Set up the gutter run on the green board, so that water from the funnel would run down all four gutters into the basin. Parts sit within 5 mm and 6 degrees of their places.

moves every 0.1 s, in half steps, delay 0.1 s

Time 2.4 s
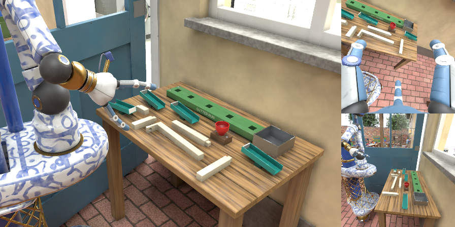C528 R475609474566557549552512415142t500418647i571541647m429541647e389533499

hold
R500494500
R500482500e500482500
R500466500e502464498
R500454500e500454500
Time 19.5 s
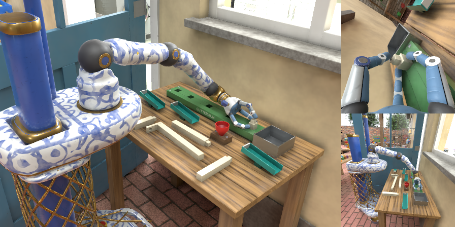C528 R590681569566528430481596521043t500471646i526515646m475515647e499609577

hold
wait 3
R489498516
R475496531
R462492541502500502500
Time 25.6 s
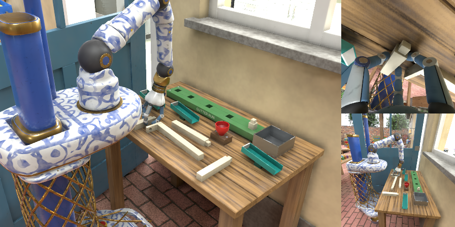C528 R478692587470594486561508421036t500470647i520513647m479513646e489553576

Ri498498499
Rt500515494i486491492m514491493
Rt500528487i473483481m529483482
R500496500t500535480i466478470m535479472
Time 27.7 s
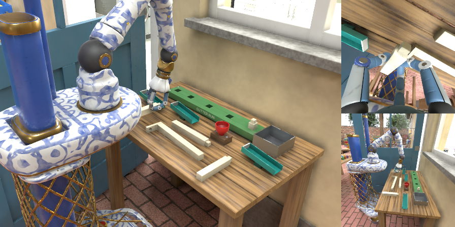C528 R485673587473596494551508414018t500473646i504511641m494511640e486537565

R587466481527548473500
R587470483523546469500
R587474487519546467500
R584476491517546465500
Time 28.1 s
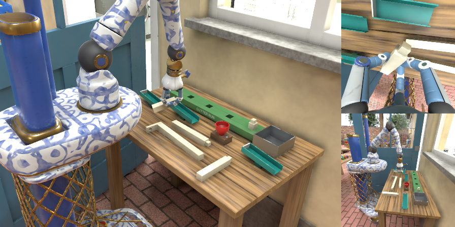C528 R507665583497598519518520404018t500473646i504511641m494511640e489527545

R582480493515548463500
R582482499512550460500
R580484503508550460500
R576488509504550460500
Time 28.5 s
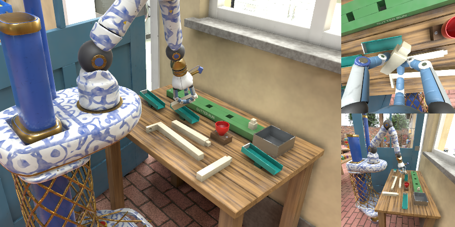C528 R525660582531592524490528405018t500473646i504511641m494511640e489527544

R574490511500548460500
R569492515493546462500
R563494514487544465500
R557496518483540467500
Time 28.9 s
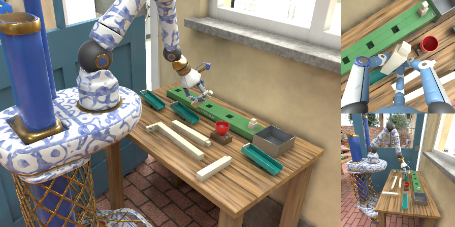C528 R541658583559580507466532412018t500473646i504511641m494511640e485532559

R555496520479538467500
R555498522473538467500
R555500524467536469500
R551504524463530475500
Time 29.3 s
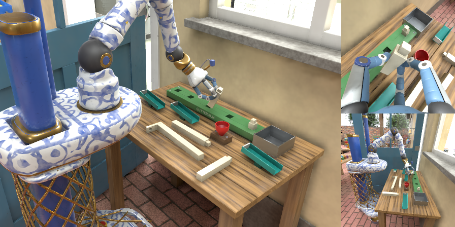C528 R553657585573564476449528419018t500473646i504511641m494511640e483546575

R545508522461526482500
R541510522462522491500
R537512519468520497500
R533518515472518501500
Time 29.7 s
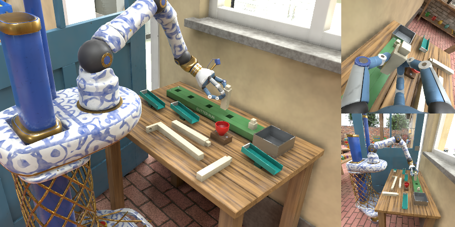C528 R563658588571547447436512424018t500473646i504511641m494511640e488566584

R528524511476516501500
R518530509484512499500
R512530504490506500500
R506520502496502500500
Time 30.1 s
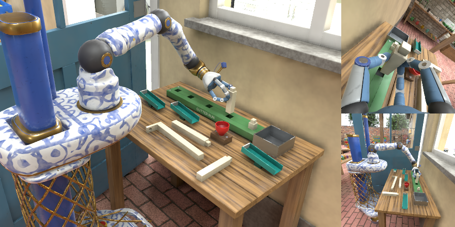C528 R567664590564539433427500431018t500473646i504511641m494511640e491584586

hold
hold
hold
hold
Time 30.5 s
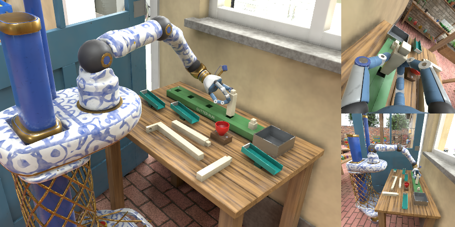C528 R568665590563538432427499431018t500473646i504511641m494511640e491585586

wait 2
R500506506500498498500
R500514512498496496500
R498518510
R498518506
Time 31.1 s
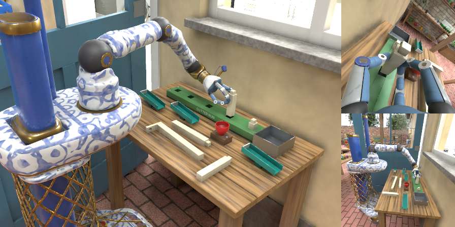C528 R567667592565536433428500430018t500473646i504511641m494511640e490589587

R500516502500498500500
R500514500
R500508500
R500504500
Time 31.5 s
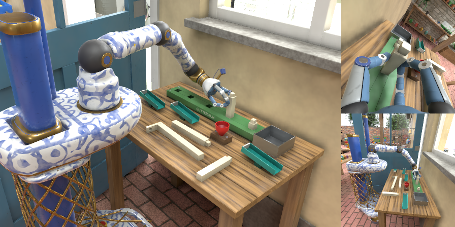C528 R567670592566536434429500430018t500473646i504511641m494511640e490591587

hold
hold
hold
R500512500
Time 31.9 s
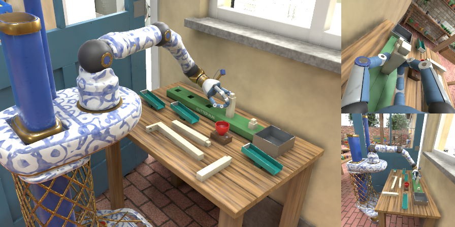C528 R567671592566536434429500430018t500473646i504511641m494511640e490592587

R500524500
R500528500
R500524498t500526488i481485484m517486486
R500514500t500509497i493494496m506494496
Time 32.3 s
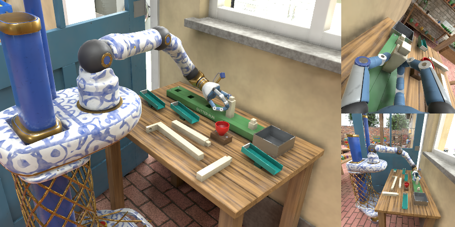C528 R567676592565536434429500430018t500473646i504511641m494511640e490597586

R500506500t500499500i501500500m500500501
Rt500499500i501500500m499500500
Rt500498500i501500500m499501500
Ri501500499m498501499
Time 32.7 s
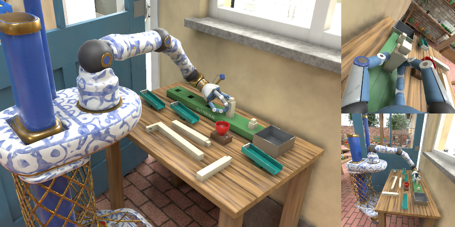C528 R567677592566536434429500430023t500470646i507512642m492512641e490598586

Rt500495500i507503501m492503501
Rt500489500i521508503m484506504
Rt500491500i523506504m482505505
Rt500497500i516503503m485503504
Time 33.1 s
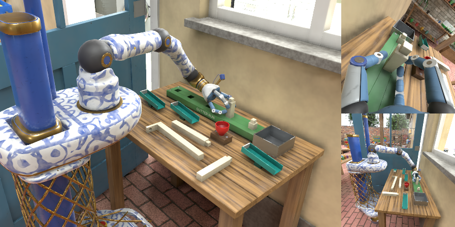C528 R567677592566536434429500430047t500461646i523518645m479517644e490598586

Rt500502500m491501502
Rt500503500i503500501
Rm497500500
Rm498500500
Rt500501500
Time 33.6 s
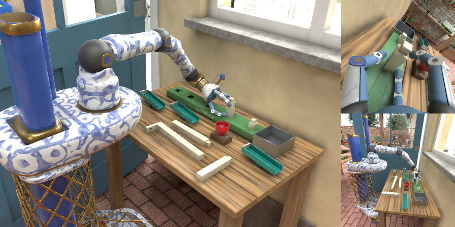C528 R567677592566536434429500430055t500464646i530518646m470518646e490598586

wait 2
R486498511m498501501
R471496525
R461492531500500504500
R461492523502498510500t500501500i499499500m501499500
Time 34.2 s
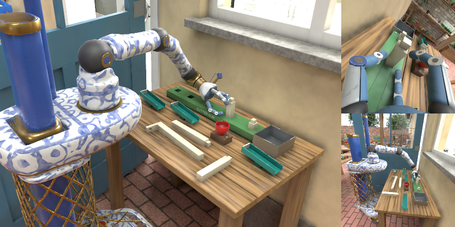C528 R562676596565537434429499430056t500464646i530518646m468518647e488597588

R466490505505494516500t500503499i496497499m505497498
R470488487507490520500t500501500i499499500m502499499
R473484471509488522500t500504500i495497499m506497499
R473484461513486525500t500500501i502501501m499501501
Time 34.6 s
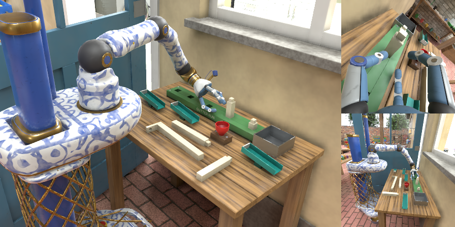C528 R556674596564546439434494426051t500466646i528517646m471517646e488586588

R472484453515482525500
R472484447517480527500
R472486437517476527500t500499500
R477486429517474529500
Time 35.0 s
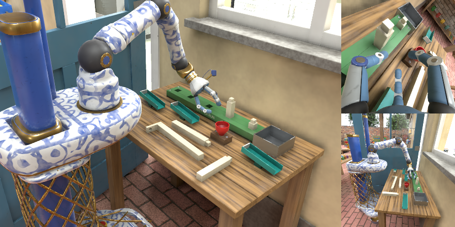C528 R551671585563565457449493415052t500466647i530517647m471517647e490558578

R479486419517468531500
R483488413517466533500
R487492411515464533500
R493496414511464532500
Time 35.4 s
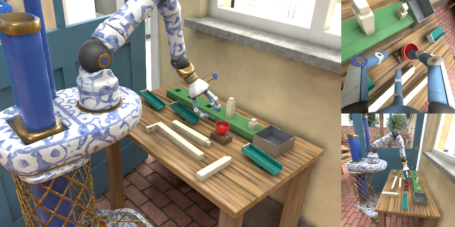C528 R547669569555581480472495404053t500466647i530517647m471517647e492541563

R502498408507462532500
R506500404505460532500
R510504398499458534500
R514508396495456536500
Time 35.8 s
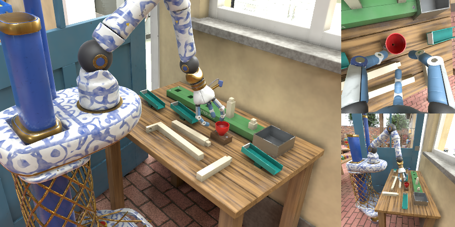C528 R547669552540591495498496400053t500466647i530517647m471517647e496535548

R518510399493456538500
R516512401488458540500
R514516400486458542500
R512520400484456543500
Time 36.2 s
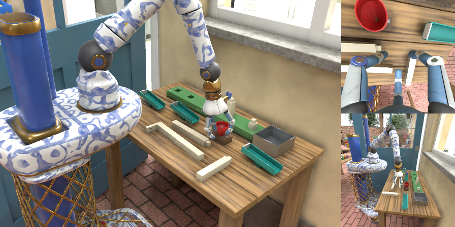C528 R550672528512599497535493407053t500466647i530517647m471517647e503539541

R510524400486456546500
R506528408488460546500
R503530428495468538500
R500528450501476528500
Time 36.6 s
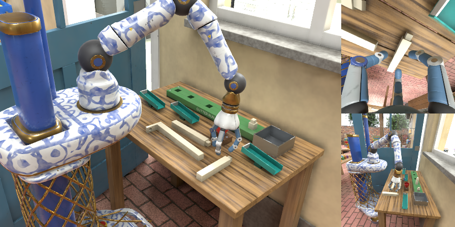C528 R551678509483598489561501421053t500466647i530517647m471517647e514554538

R497518476501486516500
hold
R500500502500500500500
hold
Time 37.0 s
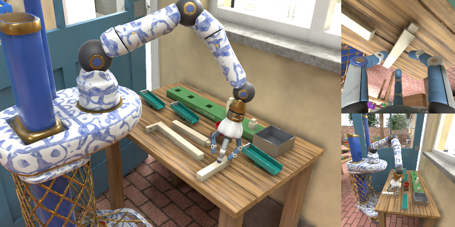C528 R550680506477597488566507425053t500466647i530517647m471517647e516558536

hold
hold
hold
R496518494
R492536490
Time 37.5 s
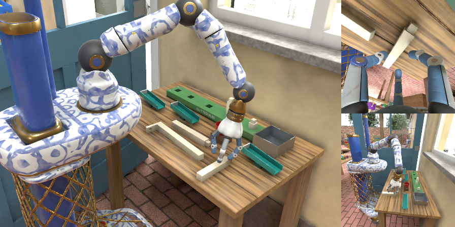C528 R550681506477597488566507425053t500466647i530517647m471517647e517558535

R490544490
R490540494
R490534496
R492528496
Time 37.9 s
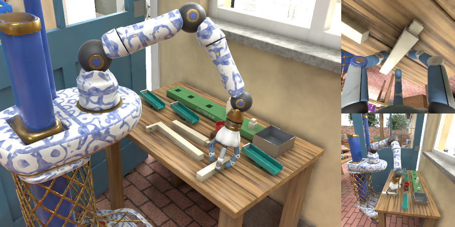C528 R548690504477597488566507425053t500466647i530517647m471517647e519564534

R496516498
R498506500
hold
Rt500503500i498499500m503498500
Rt500505500i496498500m505497500
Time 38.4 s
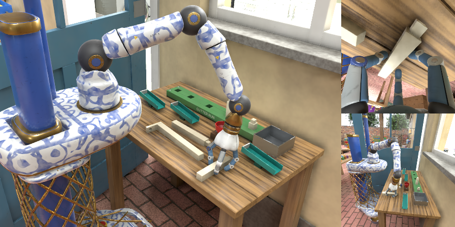C528 R548692504478597489566506425052t500466647i529517646m471517647e519565533

Rt500505500
Rt500505500i497498501m505497500
Rt500505500i497498501m505497500
Rt500505500i497498501m505497500
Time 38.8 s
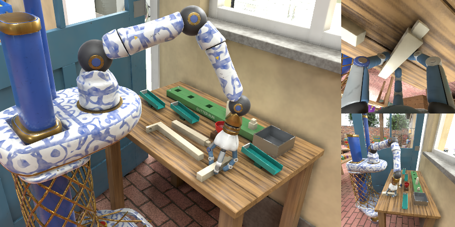C528 R548692504477597489566507425041t500472647i525515646m476514647e520565533

Rt500500499i496497500m501499500
Ri496497500
Rt500500499i495497499
Ri496497500
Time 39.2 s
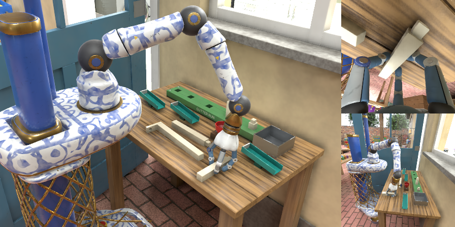C528 R548692504477597489566507425037t500471647i521513647m478513647e520565533

Rt500501500i496497500
Ri496496500
Ri495496500
Ri499498499m501499499
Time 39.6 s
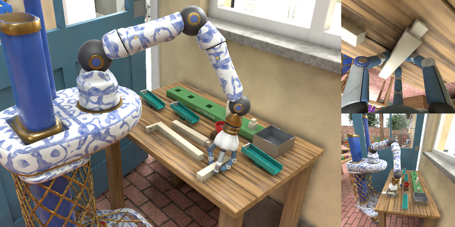C528 R548692504477597489566507425035t500470647i518512647m478513647e520565534

Rt500514495i485490491m517490492
Rt500527488i471482479m530482481
R500498500t500535481i465477469m535479472
R500486500i473479474m526481477
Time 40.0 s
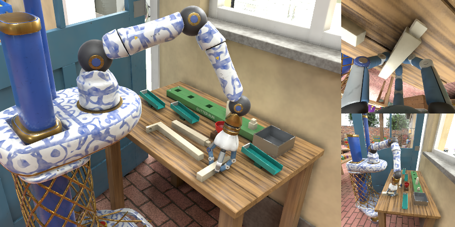C528 R548692504477597489566507425018t500471647i505510642m493510641e520565534

R500472500t500535480i476479475m524481478
R500462498t500535481
R500454498
R498454500t500534482
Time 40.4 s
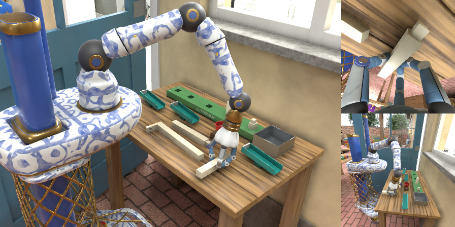C528 R548686504477597488566506425018t500473646i504510641m494510641e517560534

R500460502
R500476500
hold
Ri476478475
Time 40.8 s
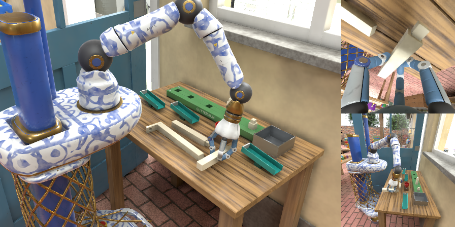C528 R548680504477597488566507425018t500473646i504510641m494510641e516556534

hold
hold
R501484522500500494500
R500466548501500486500
R499456578499500474500
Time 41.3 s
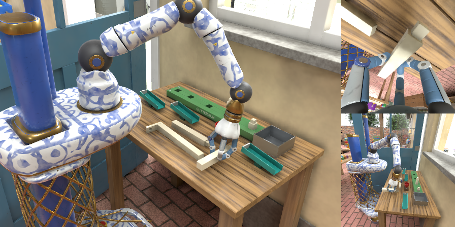C528 R548678507480597489566505425018t500473646i504510642m494510641e513551537

R498454598499500464500
R496456610500498456500
R494458616500498454500
R494464616504498456500
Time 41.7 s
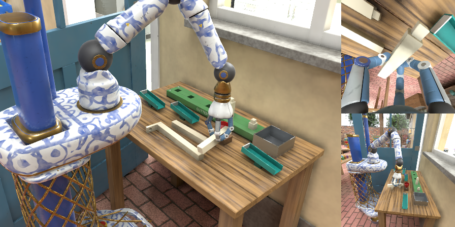C528 R548668527507599488565486425018t500473646i504510642m494510641e498537549

R493468618506498458500
R494472616510496458500
R492474616514494458500
R492478614520494461500
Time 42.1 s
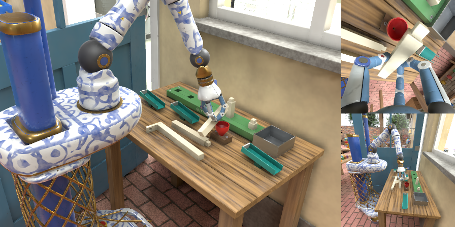C528 R548662552537593493560471426018t500473646i504510642m494510641e485531557

R494482612525492465500
R496484610529490467500
R498488610535488467500e526512489
R500492610539486469500
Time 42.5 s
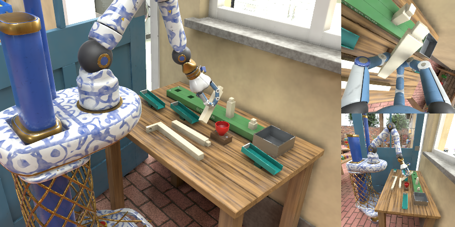C528 R547658575559580511556469423018t500473646i504510642m494510641e486531556

R502496606545482474500
R506502600549480476500
R508508594551480476500
R511516588551480476500
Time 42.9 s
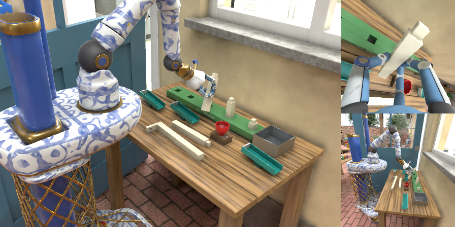C528 R548656598570559541560483422018t500473646i504510642m494510641e497542556

R513522581551480476500
R512526558543484482500
R509528536531490485500
R505520516516494491500
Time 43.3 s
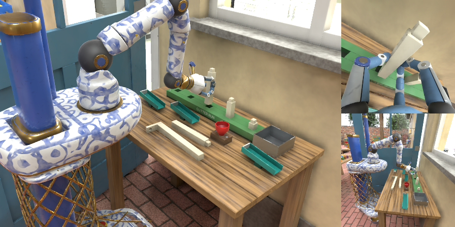C528 R549660614571532563567497426018t500473646i504510642m494510641e508561559

R504510504
hold
hold
hold
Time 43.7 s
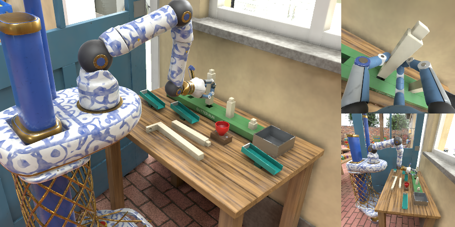C528 R550661615570527566569499427018t500473646i504510642m494510641e509564559

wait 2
R500508498
R502514498e500514510
R502518498e502516508
R500516498
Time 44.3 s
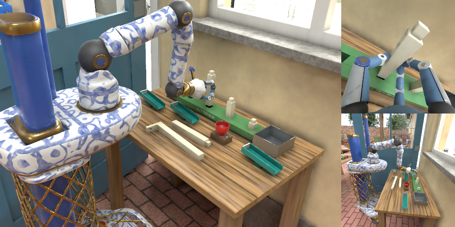C528 R550663615570527566569499427018t500473646i504511641m494510641e510566560

R500514498
R500512500
R500508500
hold
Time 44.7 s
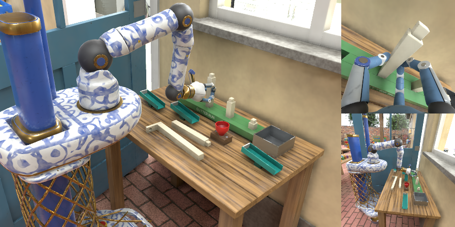C528 R550667614570527566569499427018t500473646i503511641m493510641e510569561

hold
hold
hold
R500512500
R500524500
